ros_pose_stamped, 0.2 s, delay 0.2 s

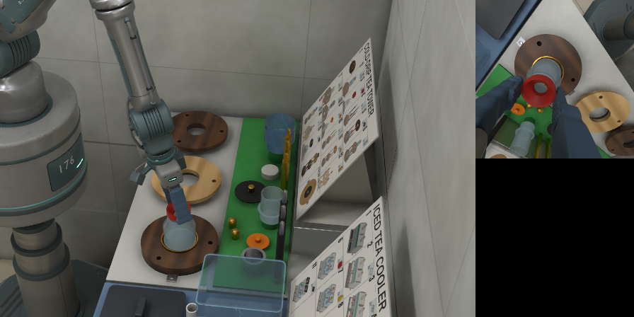R 479 -32 122, 12 12 -99, -73 68 -1, 55. Base. Camera 1070 -1076 1213, -30 72 -63, 92 40 2
pose: {position: {x: 0.4786, y: -0.0324, z: 0.1216}, orientation: {x: -0.397, y: 0.914, z: 0.030, w: 0.079}}
gripper: {position: 0.0547}
base: {forward: 0.0000, left: 0.0000, turn_left: 0.000}

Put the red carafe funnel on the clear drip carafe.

pose: {position: {x: 0.4779, y: -0.0317, z: 0.1126}, orientation: {x: -0.397, y: 0.914, z: 0.030, w: 0.079}}
gripper: {position: 0.0489}
base: {forward: 0.0000, left: 0.0001, turn_left: 0.000}
